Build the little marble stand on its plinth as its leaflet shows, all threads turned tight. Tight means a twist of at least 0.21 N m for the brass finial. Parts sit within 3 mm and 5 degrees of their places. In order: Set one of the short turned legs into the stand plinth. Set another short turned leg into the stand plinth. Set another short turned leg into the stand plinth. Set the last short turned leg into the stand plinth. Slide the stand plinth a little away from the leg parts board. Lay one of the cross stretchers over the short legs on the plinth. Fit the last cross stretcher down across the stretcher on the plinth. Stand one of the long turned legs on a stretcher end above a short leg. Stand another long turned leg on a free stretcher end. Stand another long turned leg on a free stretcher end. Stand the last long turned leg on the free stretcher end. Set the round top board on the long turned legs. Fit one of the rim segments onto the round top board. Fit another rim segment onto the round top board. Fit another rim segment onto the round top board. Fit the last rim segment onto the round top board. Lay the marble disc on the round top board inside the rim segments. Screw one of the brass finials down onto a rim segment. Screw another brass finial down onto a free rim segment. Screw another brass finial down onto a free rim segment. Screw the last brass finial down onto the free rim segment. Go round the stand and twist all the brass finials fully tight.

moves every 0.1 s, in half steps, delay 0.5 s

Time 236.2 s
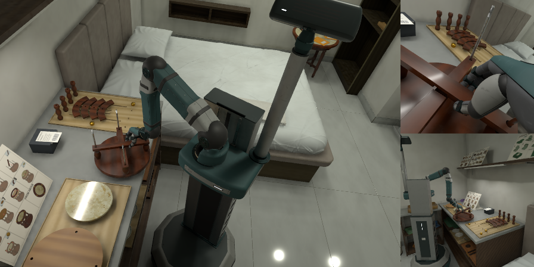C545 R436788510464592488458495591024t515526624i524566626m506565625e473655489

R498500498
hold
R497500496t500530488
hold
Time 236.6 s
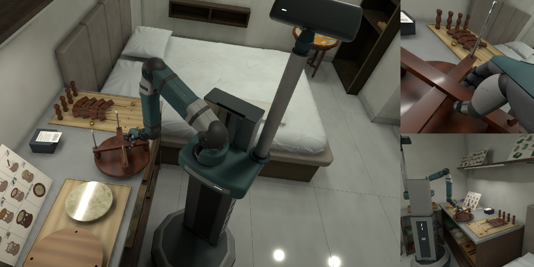C545 R435790510463592489458494591024t515526624i524566626m506565625e472656489

R497500496
hold
hold
R497498494500498498500
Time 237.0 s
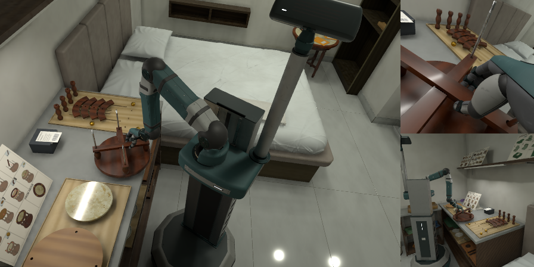C545 R436790510464592489458495591024t515526624i524566626m506565625e472656489

R499498496
hold
R499500496
R497504494
R497506494
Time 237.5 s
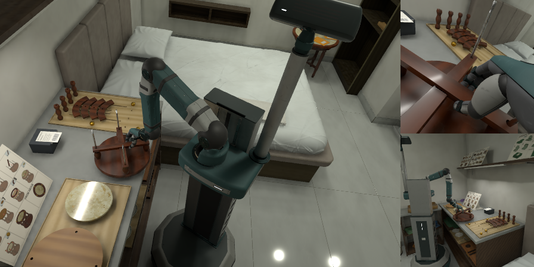C545 R436790510464592488458495591024t515527624i524567626m506565625e472656489

R497506496
R497506496
R497508496
R497508496
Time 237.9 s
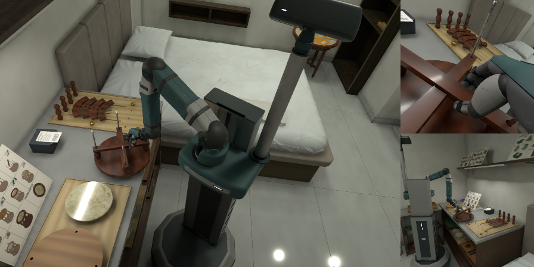C545 R436790510464593488458495591024t515527624i524567626m506565625e472656489

hold
hold
R497502496t500520494i499488497m500493498
R497500496t500505499i500497499m500498499
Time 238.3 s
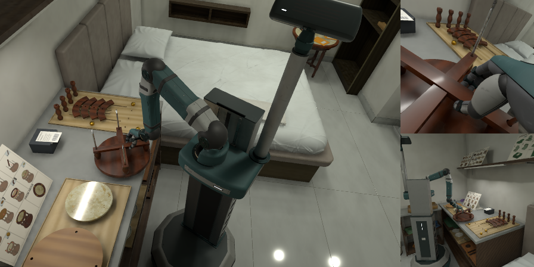C545 R436791510464593488458495591024t515527624i524567626m506565625e472657489

Rt500498500i500502500m500501500
Rt500497500i500504500m500503500
Rt499494500i499506500m500507500
Rt499491500i499509500m500510500
Rt499494500i500505499m500508500
Rt500497500m500504500
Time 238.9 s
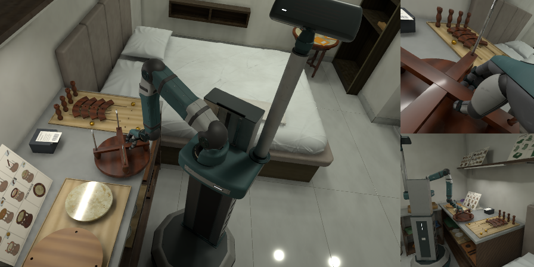C545 R436792510464593488458495591026t516526624i524568626m507566625e472658489

hold
R500500502t500501500i500499500m500499500
hold
hold
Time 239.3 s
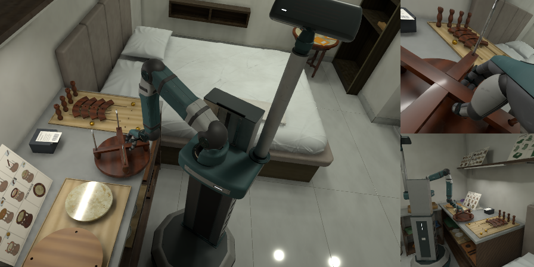C545 R436792509465593488457495590041t515519624i523575626m507574625e472658489

hold
R502490500
R502478500
R500456500
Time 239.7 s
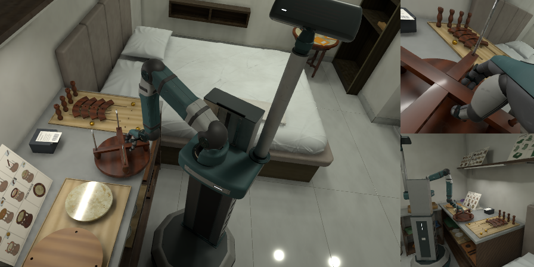C545 R436792510465593488457495590042t515518624i524575625m507575625e472658489

R500436500
R500414500
R500400500
R500392498
R500390498
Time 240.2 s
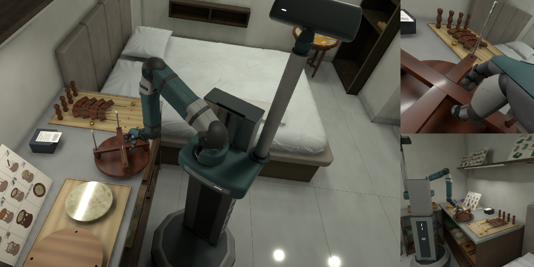C545 R436786510464593488458495590042t515518624i524575625m507575625e473653488

R498390498
R498394500
R500408500
R500422500
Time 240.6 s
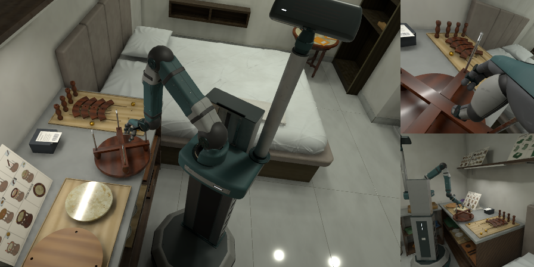C545 R436768510464593488458495590042t515518624i524575625m507575625e482635481

R498446498
R498468498
R498486500
hold
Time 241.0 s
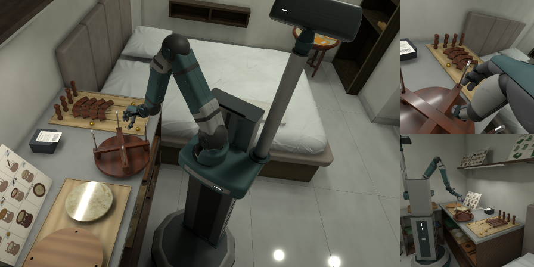C545 R436746510464593489458495590042t515518624i524575625m507575625e496619469

hold
hold
B498500500
B491500502
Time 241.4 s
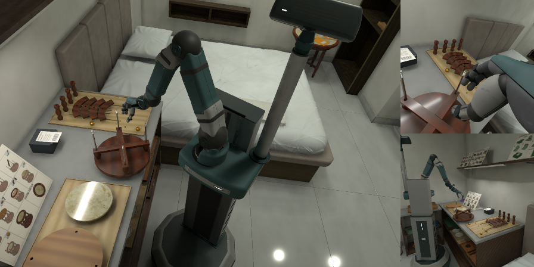C545 R436738509465593488457495590042t515518624i524575625m507575625e501614465

B482500504
B472500507
B462500509
B454499511
B446499512
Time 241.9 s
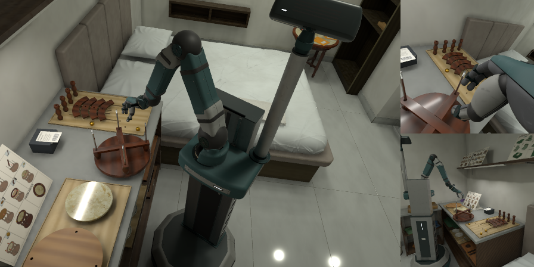C545 R436738510465593488457495590042t515518624i524575625m507575625e502614466

B440499512
B435499512
B432499513
B429499513
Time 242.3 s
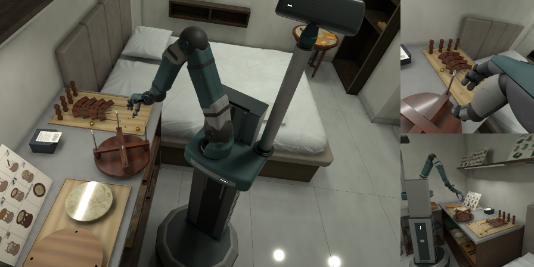C545 R443738521465593488456495589042t515518624i524575625m507575625e510614477

B428499514
B428499514
B430499513
B433499513
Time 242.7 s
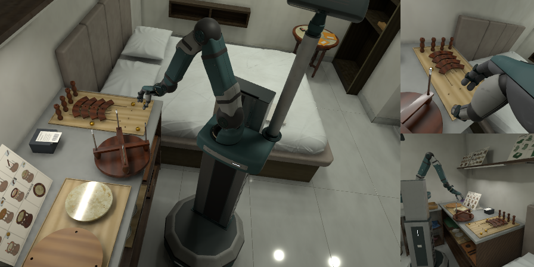C545 R456738542465593486452495588042t515518624i524575625m507575625e522614499

R500500498 B438499512
B444499510
B452499508
B460500507
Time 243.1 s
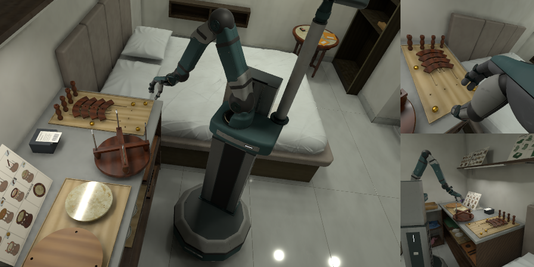C545 R466738562466593485449495586042t515518624i524575625m507575625e536614523

B469500505
B478500504
B488500503
B496500499
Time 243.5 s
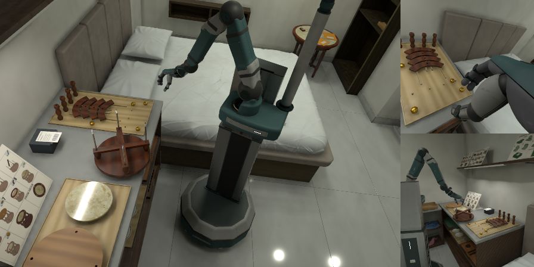C545 R475738579466593484446495584042t515518624i524575625m507575625e546614543

B500500492
B501500483
B501500472
B500500464
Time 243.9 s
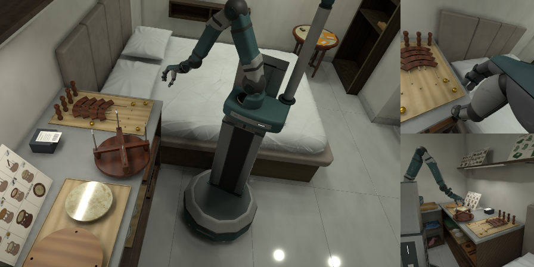C545 R479738587466593483445495583042t515518624i524575625m507575625e550614552

R500500502 B500500455
B500500448
B500500440
B500500434
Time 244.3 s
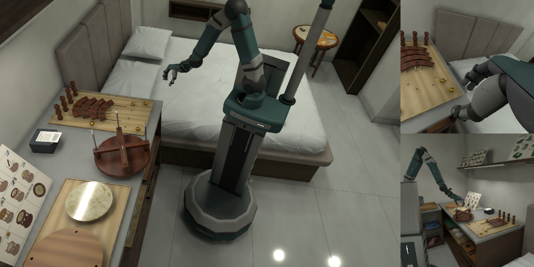C545 R481738593466593485450495586042t515518624i524575625m507575625e551614554

B500500429
B500500424
R502500500498502500500 B500500420
R502500502 B500500417
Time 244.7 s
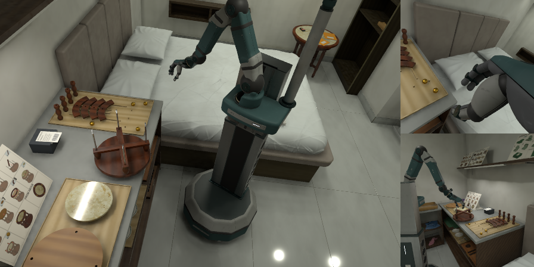C545 R489738608464593490462495592042t515518624i524575625m507575625e552614560

R500500502500500500500 B500500416
R500500500 B500500414
B500500414
B500500416
